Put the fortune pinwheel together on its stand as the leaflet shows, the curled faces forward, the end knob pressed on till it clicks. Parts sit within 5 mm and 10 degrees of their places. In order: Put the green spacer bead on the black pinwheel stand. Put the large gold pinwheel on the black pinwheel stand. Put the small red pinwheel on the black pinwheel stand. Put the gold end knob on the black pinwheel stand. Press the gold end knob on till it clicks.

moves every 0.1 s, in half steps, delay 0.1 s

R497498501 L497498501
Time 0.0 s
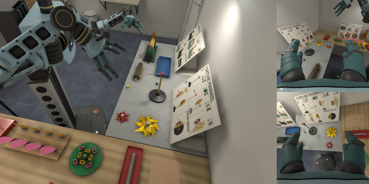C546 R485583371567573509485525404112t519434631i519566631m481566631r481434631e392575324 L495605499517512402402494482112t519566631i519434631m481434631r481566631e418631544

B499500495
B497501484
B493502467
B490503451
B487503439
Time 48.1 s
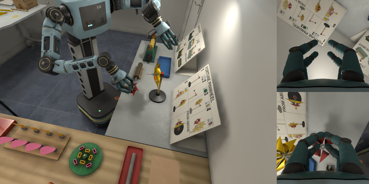C546 R496653405560577480422562505000t519496631i519509630m481513631r481485631e388627417 L554601443564568464495550586025t519521631i519480631m481479631r481521631e528576538

R509472540536536491500
R509472540538536490500
R507474539538536490500
R507474539538536490500
R507474539536536491500
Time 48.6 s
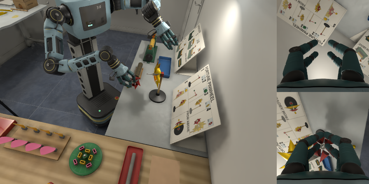C546 R498647413561578485433560543000t519496631i519509631m481513631r481485631e393631421 L554601443564568464495550586025t519521631i519480631m481479631r481521631e528576538

R507472539536538491500
R510474538537538492500
R511474537538538490500
R511478532538536490500
R513482526536536491500
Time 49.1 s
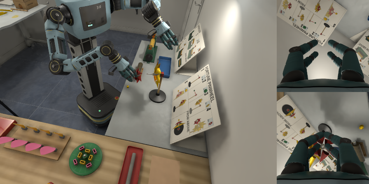C546 R500642421562578489451549572000t519496631i519509631m481513631r481485631e398634425 L554601443564568464495550586025t519521631i519480631m481479631r481521631e528576538

R517488519536536491500
R519494511536536491500
R520496505538538490500
R522498502538536490500
R522498502536536491500
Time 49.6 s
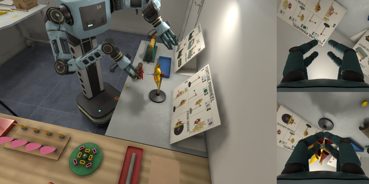C546 R504641423564576492472533590000t519496631i519509631m481513631r481485631e402637429 L554601443564568464495550586025t519521631i519480631m481479631r481521631e528576538

R520500502533532492500e526514531
R517500503526528492500
R512500503519520495500
R508498502511514497500
hold
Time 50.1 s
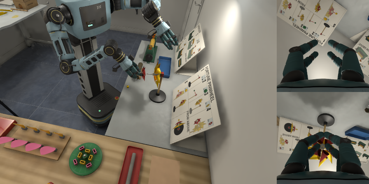C546 R508641424567574495493513599000t519496631i519509631m481513631r481485631e406640435 L554601443564568464495550586025t519521631i519480631m481479631r481521631e528576538

hold
R499498502501500498500
hold
hold
hold
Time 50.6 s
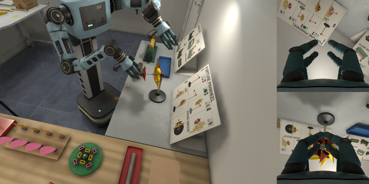C546 R508641424567574495496511599000t519496631i519509631m481513631r481485631e406640435 L554601443564568464495551586025t519521631i519480631m481479631r481521631e528576538

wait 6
R499500502
R503502502501502498500
R505504503
R510506503499502497500
R511504502
R512502503
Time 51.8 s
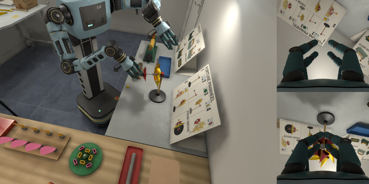C546 R510641424568573495497510599000t519496631i519509631m481513631r481485631e407640436 L554601443564568464495551586025t519521631i519480631m481479631r481521631e528576538

R512500500
R512498503
R513498501
R512498503
R512498503
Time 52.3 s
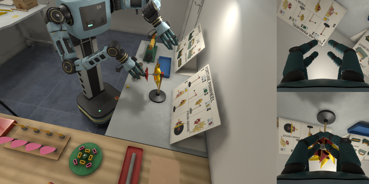C546 R513642424568573494497511599000t519496631i519509631m481513631r481485631e409639436 L554601443564568464495551586025t519521631i519480631m481479631r481521631e528576538

R512498503
R512498503
R513498501
R512498503e510490494
R512498503e509488489
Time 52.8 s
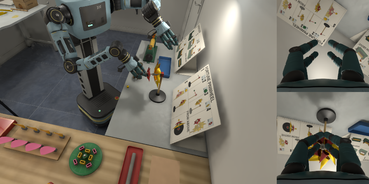C546 R515641424568573494497511599000t519496631i519509631m481513631r481485631e411639436 L554601443564568464495551586025t519521631i519480631m481479631r481521631e528576538

R512498503e506486485
R513498501e506486485
R513498501
R511500502
R508498502
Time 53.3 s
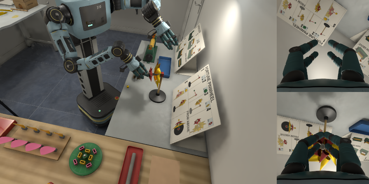C546 R518642424568573494497511599000t519496631i519509631m481513631r481485631e412636434 L554601443564568464495551586025t519521631i519480631m481479631r481521631e528576538

R506498501
hold
hold
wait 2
Rt500500499i500498498m500495498r500505498
Rt500493500i500503500m500500499r500501499
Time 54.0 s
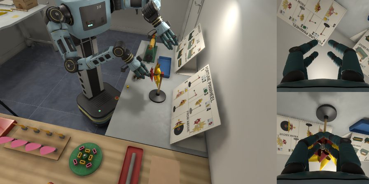C546 R519641424568573494497511599000t519496631i519509631m481513631r481485631e413636434 L554601443564568464495551586025t519521631i519480631m481479631r481521631e528576538

Rt500485501i500510501m500505500r500496500
Rt500484501i500512501m500507500r500494500
Rm500507500
Rt500496500m500504500
hold
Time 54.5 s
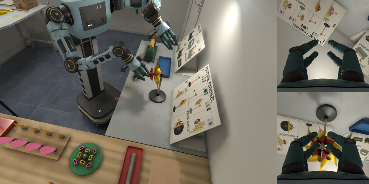C546 R519642424568573494497511599025t519479631i519520631m481520631r481480631e413636434 L554601443564568464495551586025t519521631i519480631m481479631r481521631e528576538

hold
Rt500501500i500499500
Ri500499500
R496496502
R494494503
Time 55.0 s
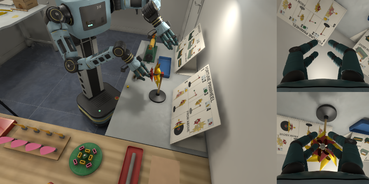C546 R519642424568573494497511599025t519479631i519521631m481520631r481479631e413636434 L554601443564568464495551586025t519521631i519480631m481479631r481521631e528576538

R486486504
R477476503
R465464505
R455454506498498499500
R449452507496492500500
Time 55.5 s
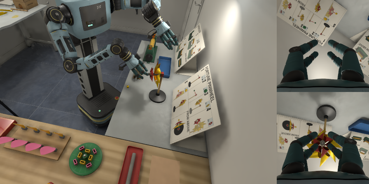C546 R516638425568573494497511599024t519480631i519520631m481520631r481479631e412636433 L554601443564568464495551586025t519521631i519480631m481479631r481521631e528576538

R451460508488484500500
R458476508483476502500
R469496509476468502500
R481510509470462503500
R487520511468458502500
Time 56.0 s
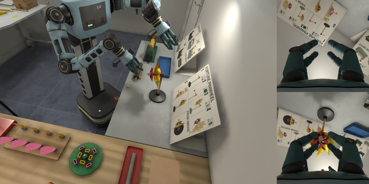C546 R508632426569572496484521597024t519480631i519520631m481520631r481479631e407635430 L554601443564568464495551586025t519521631i519480631m481479631r481521631e528576538

R488522509468458502500
R488524509467458501500
R488524512467456501500
R489524510467456501500
R488526512467456504500
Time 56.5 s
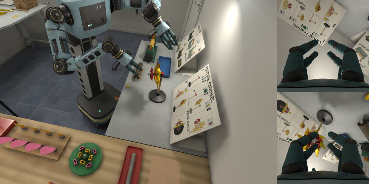C546 R506637428569573499458541581024t519480631i519520631m481520631r481479631e401634426 L554601443564568464495551586025t519521631i519480631m481479631r481521631e528576538

R489526510467458504500
R489526510466458503500
R489524510467458501500
R489524510467456501500
R489524510467456501500
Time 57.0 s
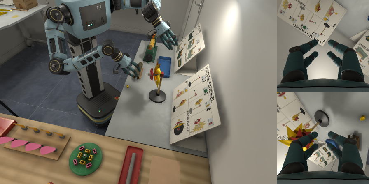C546 R504642430567574502437555555024t519480631i519520631m481520631r481479631e397632423 L554601443564568464495551586025t519521631i519480631m481479631r481521631e528576538

R489524510467456501500
R489524510468458500500
R488524512468458495500
R488524512467460492500
R487522513468460488500
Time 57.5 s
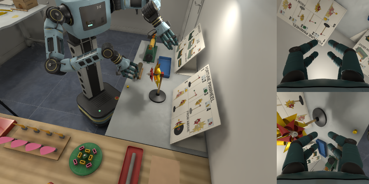C546 R502647431567574505426565521024t519480631i519520631m481520631r481479631e394630420 L554601443564568464495550586025t519521631i519480631m481479631r481521631e528576538

R489522514467460485500
R489522514467460485500
R490524513468460483500
R487522513468460483500
R488522512468460483500
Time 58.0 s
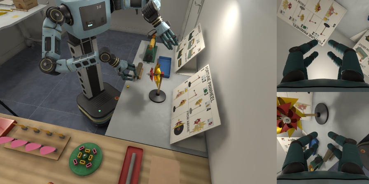C546 R500652434572568508433573482024t519480631i519520631m481520631r481479631e386629419 L554601443564568464495551586025t519521631i519480631m481479631r481521631e528576538

R487522513466460482500
R489522514465460484500
R490524513465460484500
R490524513466460487500
R490524513465460489500
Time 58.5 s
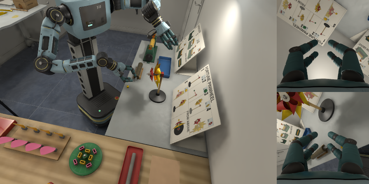C546 R499656436576563513449572453024t519480631i519520631m481520631r481479631e381627418 L554601443564568464495550586025t519521631i519480631m481479631r481521631e528576538

R490522513464462490500
R490522513461464491500
R492522514460464493500
R492522514460464493500
R492524514459464494500
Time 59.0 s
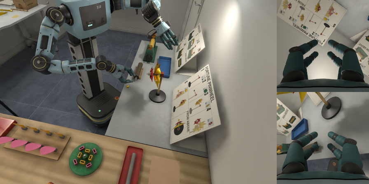C546 R497661439577562517469559425024t519480631i519520631m481520631r481479631e379625416 L554601443564568464495550586025t519521631i519480631m481479631r481521631e528576538

R492522514459466494500
R492522514459466494500
R491522516459466494500
R494524515457466493500
R494524515457466493500
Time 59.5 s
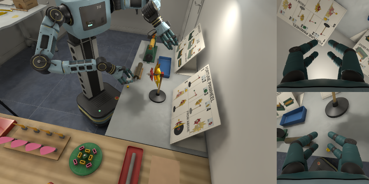C546 R495666441575564517493533406024t519480631i519520631m481520631r481479631e380623415 L554601443564568464495550586025t519521631i519480631m481479631r481521631e528576538

R492524514459464494500
R492522514461466495500
R493518512464468495500
R494516510468474495500
R494512510476480497500
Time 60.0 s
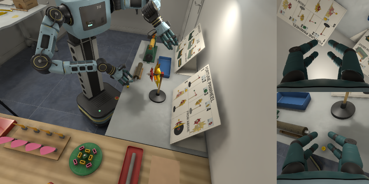C546 R494670443574565517514509401024t519480631i519520631m481520631r481479631e380622414 L554601443564568464495550586025t519521631i519480631m481479631r481521631e528576538

R496508507485488498500
hold
hold
hold
hold
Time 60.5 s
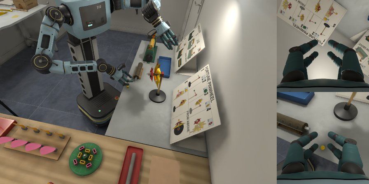C546 R494672444574566516521501402024t519480631i519520631m481520631r481479631e381622414 L554601443564568464495550586025t519521631i519480631m481479631r481521631e528576538

hold
hold
hold
hold
hold
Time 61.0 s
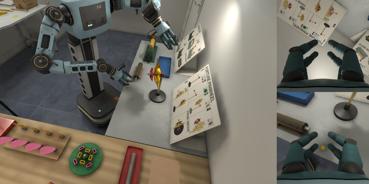C546 R494672444574566516521501402024t519480631i519520631m481520631r481479631e381622414 L554601443564568464495550586025t519521631i519480631m481479631r481521631e528576538

hold
R499506502
R499516502
R501532503497498501500
R501542503
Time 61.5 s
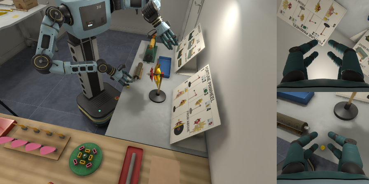C546 R494674444574566516521500402024t519480631i519520631m481520631r481479631e381623415 L554601443564568464495550586025t519521631i519480631m481479631r481521631e528576538

R499546502
R499540502
R499530502
R499520502
hold
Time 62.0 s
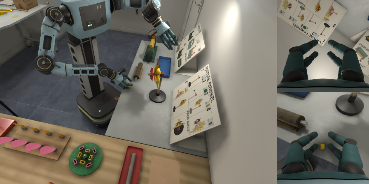C546 R494681444573566516522500402024t519480631i519520631m481520631r481479631e382625416 L554601443564568464495550586025t519521631i519480631m481479631r481521631e528576538

hold
hold
hold
hold
hold
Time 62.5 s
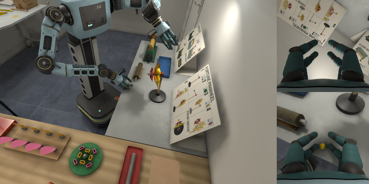C546 R494682444573566516522500402024t519480631i519520631m481520631r481479631e382626416 L554601443564568464495550586025t519521631i519480631m481479631r481521631e528576538

hold
hold
hold
hold
hold
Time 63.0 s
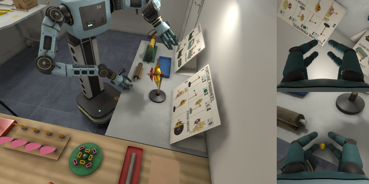C546 R494682444573566516522500402024t519480631i519520631m481520631r481479631e382626416 L554601443564568464495550586025t519521631i519480631m481479631r481521631e528576538

hold
hold
hold
hold
hold
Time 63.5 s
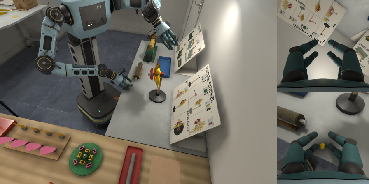C546 R494682444573566516522500402024t519480631i519520631m481520631r481479631e382626416 L554601443564568464495550586025t519521631i519480631m481479631r481521631e528576538

Rt500506500i500495500m500494500r500505500 Lt500495500i500505500m500505500r500495500
hold
Rt500506500i500495500m500494500r500505500 Lt500495500i500505500m500505500r500495500
Rt500506500i500495500m500494500r500505500 Lt500495500i500505500m500505500r500495500
Rt500506500i500495500m500494500r500505500 Lt500495500i500505500m500505500r500495500
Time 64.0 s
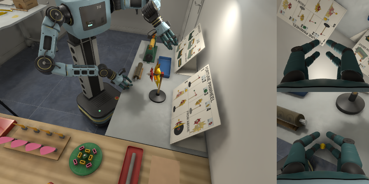C546 R494682444573566516522500402013t519486631i519515631m481515631r481484631e382626416 L554601443564568464495550586014t519515631i519485631m481484631r481516631e528576538

Rt500506500i500495500m500499500r500501500 Lt500495500i500505500m500505500r500495500
Rt500506500i500495500m500500499r500500499 Lt500495500i500505500m500505500r500495500
Rt500505500i500495500r500500499 Lt500495500i500505500m500505500r500495500
Ri500495500 Lt500495500i500505500m500505500r500495500
Rt500502499i500498499m500497499r500502499 Lt500496500i500505500m500505500r500495500
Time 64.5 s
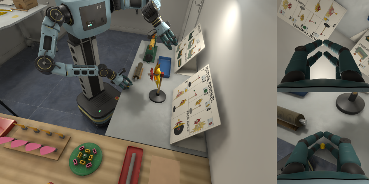C546 R494682444573566516522500402000t519495632i519509631m481514631r481484631e382626416 L554601443564568464495550586000t519507631i519492631m481492631r481509631e528576538

R499496502t500504498i500495497m500493498r500506498 L498500503t500497498i500505498m500504498r500495498
R499490502 L498502503497496501500t500494497i500509496m500508497r500491496
R499482502500502500500i500495498 L500506504494492503500t500495498i500507497m500506498r500494497
R500470500503504499500 L501512505488484509500
R501462498506508501500 L502520508482478515500m500505498
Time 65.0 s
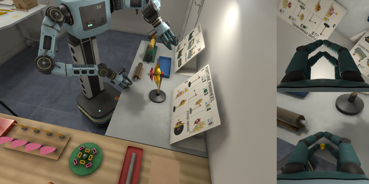C546 R494680444573566516521500402000t519495631i519508631m481513631r481484631e382625416 L554602444564568464493552585000t519506631i519494631m481494631r481506631e528576538

R504456493513516505500 L503526511477470519500
R506456490519522507500 L503530511473466521500
R508460486524530507500 L505532512471462522500t500497499i500506498r500495498
R507468483527536509500 L505532512471462522500m500504498
R508470482531540511500 L505532512471462522500t500497498i500505497
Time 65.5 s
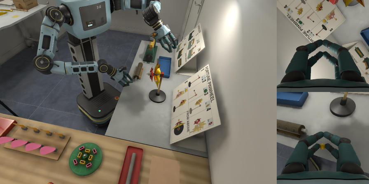C546 R495673442573567513508511401000t519496631i519508631m481513631r481484631e382624415 L555607445563570466469562572000t519506631i519493632m481494631r481506631e529580539

R509472480532542512500 L504530509471462525500
R509472480532542512500i500496498 L504528509473462526500
R509474480531542511500 L503522506474464529500
R509474480531542511500 L502514504475464531500i500505498r500496498
R510474478531542511500 L503508502476466532500m500504498
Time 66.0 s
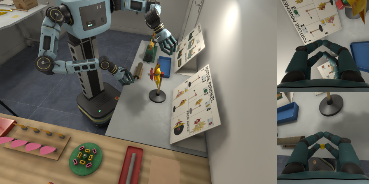C546 R497668438570571508479531407000t519496631i519508631m481513631r481484631e383626417 L556613447558575468442566548000t519506631i519493631m481494631r481506631e529584540

R510472478532542509500t500502498 L504504500477466535500t500498499
R509472480533542510500 L503504499477466535500
R509472480533542510500 L503502499479466536500i500504498
R509472480532542512500 L503502499479466536500
R508474482532542509500 L502502501479466536500
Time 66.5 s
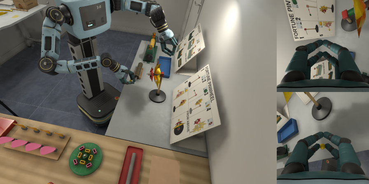C546 R499663433567574505452548426000t519495630i519508631m481513631r481484631e387627418 L557614446547583468419554522000t519506631i519493631m481494631r481507631e529587538

R506474482532542509500 L504502500477466535500m500503498
R505474487533542508500 L504502500477466535500
R504474489534542506500 L503502499477468535500
R503476490532542505500 L503502499477468535500
R503476490532542505500t500502499 L502502501479468536500
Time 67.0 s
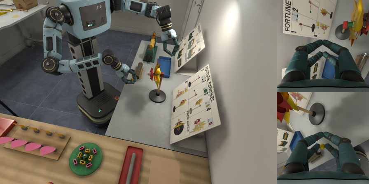C546 R501657430563577504431559458000t519495630i519508631m481513631r481484631e391629419 L557615446532588464405532492000t519506631i519493631m481493630r481506631e528589538

R503476490532542505500 L503502502479466536500
R504474489532542505500 L503502502479466536500t500498499
R504474489532542505500 L504502500479466536500
R504474489532542505500 L503504499477466535500
R503476490534542506500 L503504499477466535500
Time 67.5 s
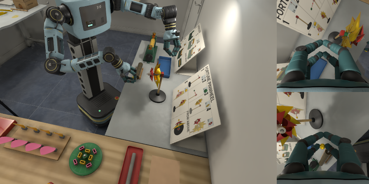C546 R502653428561579503422561489000t519495630i519508630m481513631r481484631e394629420 L558616445520588458405508470000t519506631i519493631m481493630r481506631e529591539

R503476490534542506500 L502504501478466533500
R503474490535542504500 L502502501480466534500
R503474490533542503500 L500502500481464533500
R503474488533544503500 L497502498483462532500
R503476488531544502500 L496502495486460531500
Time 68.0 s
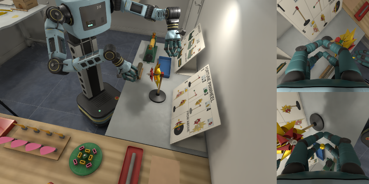C546 R503648425560580504423556529000t519495630i519508630m481513631r481484631e398630421 L558617445511585449418479447000t519506631i519493631m481493630r481506631e529595542

R503478488532544500500i500497498 L496500495486458531500r500497498
R502482489531544499500 L494502494488458532500i500503498e495518497
R504486493530544497500 L494502494487456530500e495520497
R506490497530544497500i500497499 L494502494489458531500
R510494499531544495500 L494502494487456530500
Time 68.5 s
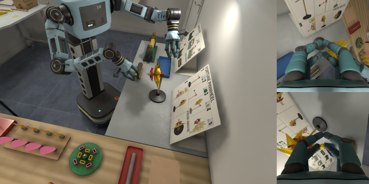C546 R503645423561579503435547559000t519495630i519508630m481513631r481484631e400632423 L558617443509583444440460431000t519506630i519493630m481493630r481507630e528598542

R512496500529544494500 L493500496487458530500
R513498501529544494500 L494502494487458530500
R514500504528544496500 L493506491490460529500
R514500504528544496500 L493516484492464525500
R514498504529544494500 L493532473492470521500
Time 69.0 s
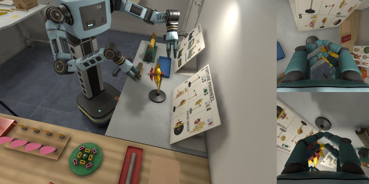C546 R507644423564577500460533586000t519495630i519508630m481513631r481484631e402635428 L557618441509580440474444421000t519506630i519493630m481493630r481507630e528601542

R513500501529546494500 L492552458494478515500
R512500503529544494500 L492566447
R511500502528542496500 L491574441498494503500
R511498502524536495500 L490572443
R508498502518526497500 L489562452
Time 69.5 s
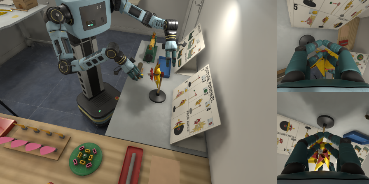C546 R509644423566575496486517597000t519495630i519508630m481513631r481484631e405638432 L556629433509579439486441421000t519506630i519493630m481493630r481507630e525604537

R503498502511518497500 L491546464
R501498503507510500500 L493532477
L494518487
hold
L497504498
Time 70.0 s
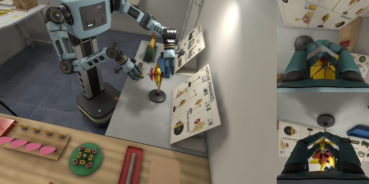C546 R510644423566575495496510599000t519495630i519508630m481513631r481484631e406639434 L555637426509579439486441421000t519506630i519493630m481493630r481507630e521606530

hold
L499500502
hold
hold
hold
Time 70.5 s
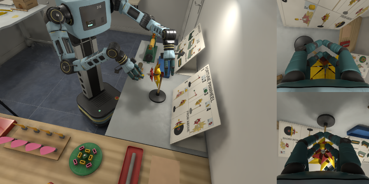C546 R510644423566575495496510599000t519495630i519508630m481513631r481484631e406639434 L555637426509579439485441421000t519506630i519493630m481493630r481507630e521606530

hold
hold
hold
Ri500496499
hold
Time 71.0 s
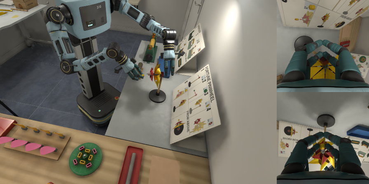C546 R510644423566575495496510599000t519495630i519508630m481513631r481484631e406639434 L555637426509579439485441421000t519506630i519493630m481493630r481507630e521606530

hold
hold
hold
hold
hold
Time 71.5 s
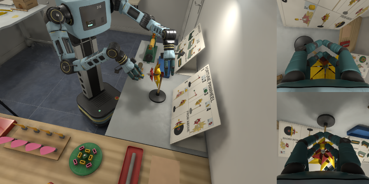C546 R510644423566575495496510599000t519495630i519508630m481513631r481484631e406639434 L555637426509579439485441421000t519506630i519493630m481493630r481507630e521606530

hold
hold
hold
R501496503
R503494502
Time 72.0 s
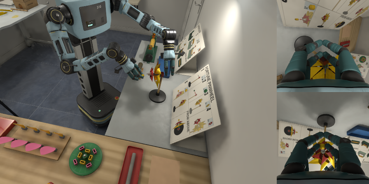C546 R510644423566575495496510599000t519495630i519508630m481513631r481484631e406639434 L555637426509579439485441421000t519506630i519493630m481493630r481507630e521606530

R505492503
R505490503
R504488505
R506486506
R507488504
